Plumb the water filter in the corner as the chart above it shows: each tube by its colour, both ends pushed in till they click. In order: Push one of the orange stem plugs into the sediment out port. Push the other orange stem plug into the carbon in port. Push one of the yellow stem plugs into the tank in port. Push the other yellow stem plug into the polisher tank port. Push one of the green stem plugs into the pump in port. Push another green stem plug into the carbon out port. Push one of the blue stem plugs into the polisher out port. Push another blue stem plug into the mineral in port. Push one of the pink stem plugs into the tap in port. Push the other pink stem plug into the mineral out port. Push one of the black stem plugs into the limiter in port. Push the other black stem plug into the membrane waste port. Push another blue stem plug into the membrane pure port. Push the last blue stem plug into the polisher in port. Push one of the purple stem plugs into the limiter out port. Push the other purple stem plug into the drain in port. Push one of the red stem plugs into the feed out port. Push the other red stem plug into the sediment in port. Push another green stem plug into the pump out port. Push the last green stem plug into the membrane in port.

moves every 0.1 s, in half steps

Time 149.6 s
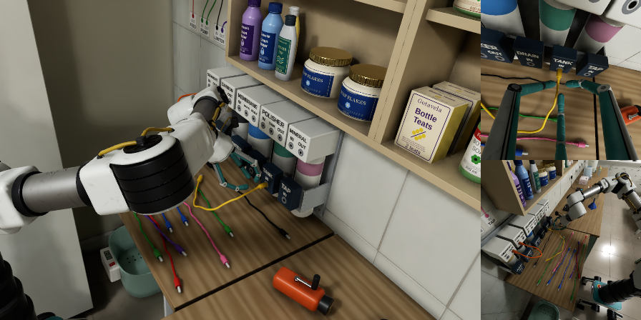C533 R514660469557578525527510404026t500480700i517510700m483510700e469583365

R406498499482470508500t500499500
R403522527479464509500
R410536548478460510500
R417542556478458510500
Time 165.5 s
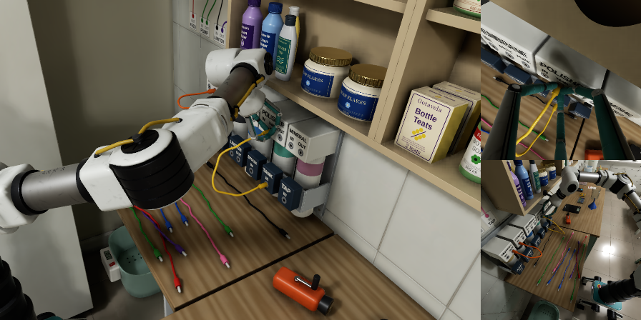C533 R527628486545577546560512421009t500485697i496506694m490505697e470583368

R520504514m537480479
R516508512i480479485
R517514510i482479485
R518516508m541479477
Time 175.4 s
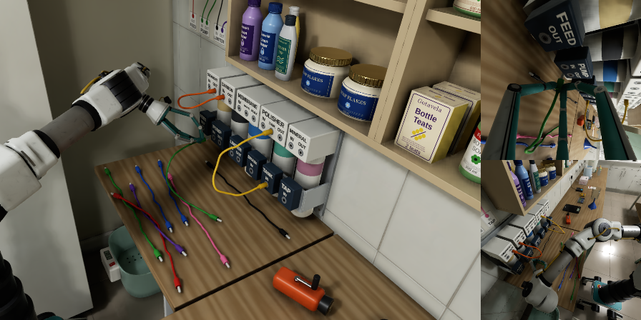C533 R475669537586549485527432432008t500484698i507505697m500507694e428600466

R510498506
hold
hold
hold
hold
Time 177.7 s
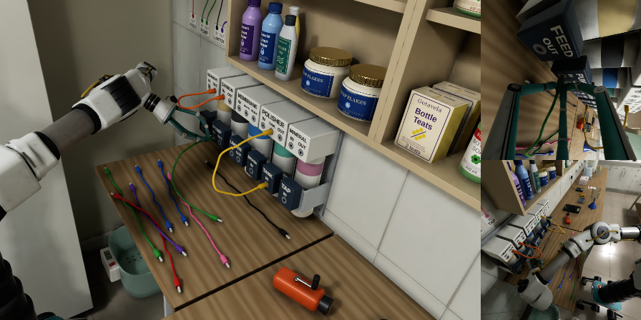C533 R480669540586549485527432432008t500484697i506505697m499507694e427602467

Rt500524491i474484486m519483489
Rt500528489i470482483m523481486
Rt500531487i467479480m526479483
hold
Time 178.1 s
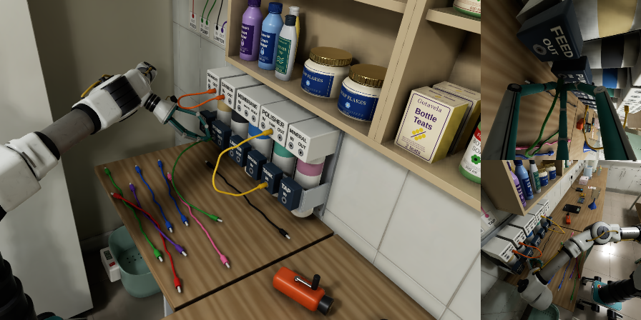C533 R480669540586549485527432432007t500485697i506505697m500507694e427602467

R504498500
R510498503
R515498506
R520498509
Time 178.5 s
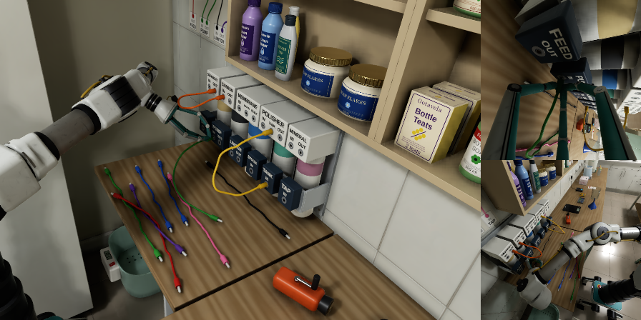C533 R481669541586549485527432432007t500485697i506505696m500507694e426603467

R521498512
R524496514i467479480e497526505
R527496513e500526504
R526496511e504524500
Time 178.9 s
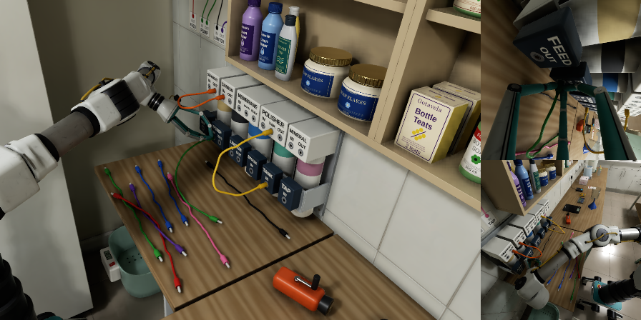C533 R482669542585550485528432432007t500486696i505506696m499508694e426606468

R516496505
R508496498
R500498493
R494498490
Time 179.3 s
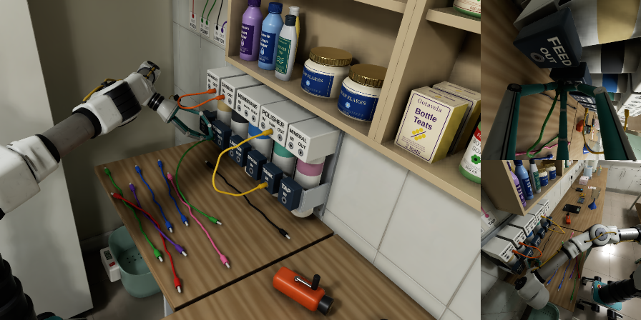C533 R482669542586549485528432432007t500486696i505506697m499508694e427606467

R494498490
R494498490
hold
hold
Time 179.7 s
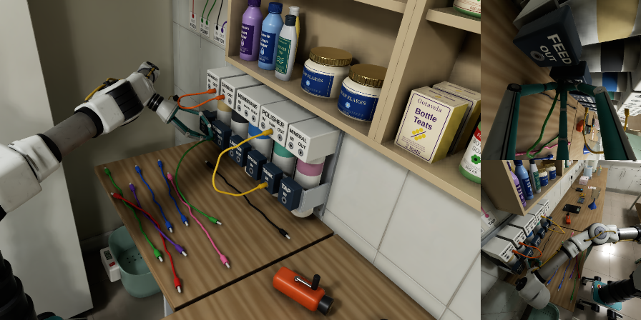C533 R482669542586549485527432432007t500486697i506506697m500507694e428605467

Ri467479479
hold
Rt500523491i474484485m519483488
R496496495t500508498i491494496m507494497
Rt500499500i500501500m499500500
R493496496i501501500m499501500
R489494496t500499499i501501500m498501500
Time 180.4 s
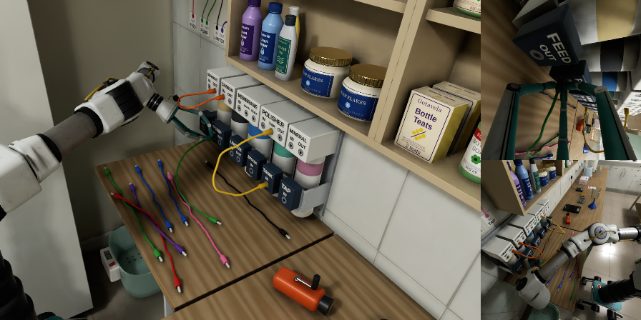C533 R482669541586549485527432432012t500482697i509506698m499508694e428605467

R470486496t500499499i501501499m498500500
R449474496502502501500
R420468482508508502500t500499500i502501500m497501500
R406470462519516504500t500498502i507503502m491502503
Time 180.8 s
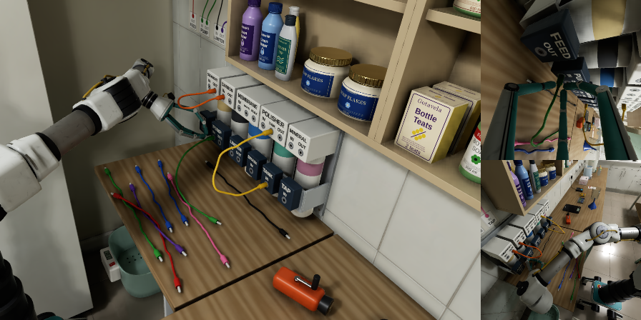C533 R475666541586549485527433431014t500481696i510507697m497509694e426603467

R421486429528526504500i507503502m488502504
R451504400532532505500t500499502i506503502m490501504
R480520382534536506500m494501502
R497528373535538507500m497500501e580472437
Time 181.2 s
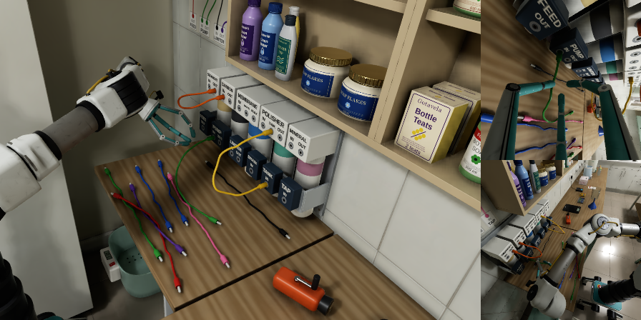C533 R465666528582554481517445418027t500479699i517511699m484510699e434597461

R502530376535540507500t500499500i501500500
R504528377534540506500m498500500e548446440
R505528383534542506500e538444446
R506526386532542505500e531440446
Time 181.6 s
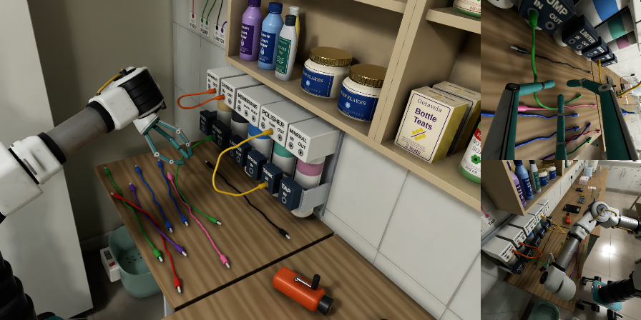C533 R465671509576560477501463407030t500479699i518511700m482510699e443590452

R502526388532544505500e541460441
R504528389530544504500
R503528391530544504500
R505528392529544503500
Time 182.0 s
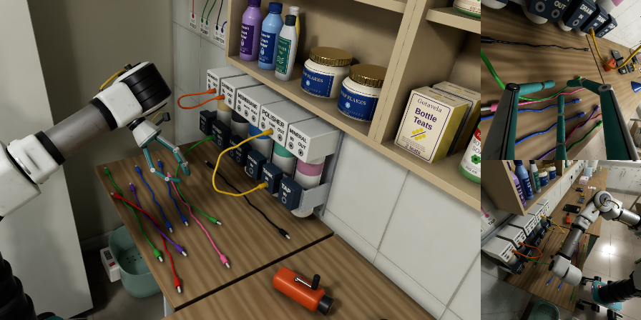C533 R466676491569566471480479404030t500479699i518511700m481511699e450585442

R505526392527544502500
R505528392527546502500
R506528393525546501500
R514526400526546499500
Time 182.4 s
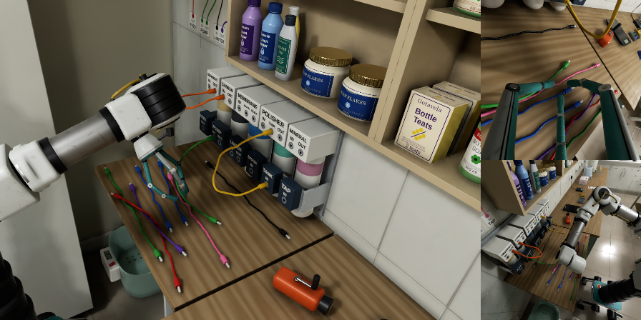C533 R466681474561572466457494410030t500479699i518511700m481511699e459586430

R534522420524546498500
R556518447523546497500
R583512483520546498500
R600506514517542498500
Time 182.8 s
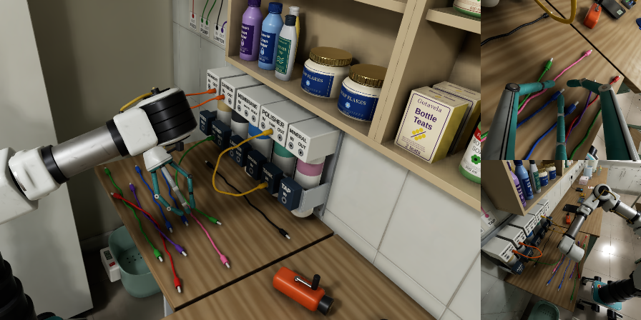C533 R473685463553576462436505423030t500479699i518511700m481511699e466588418

R599500529513530498500
R581498531508518498500
R553498521
R529496514
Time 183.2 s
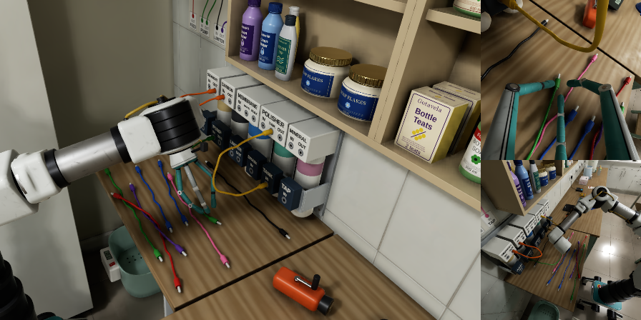C533 R487686467547578459426510433030t500479699i518511700m481511699e468592417

Re499500502
R502498504
hold
hold
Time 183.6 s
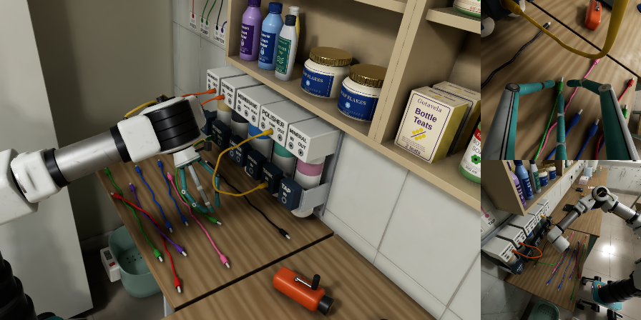C533 R489685468548578459426510433030t500479699i518511700m481511699e467591417

hold
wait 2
R496496502
hold
hold
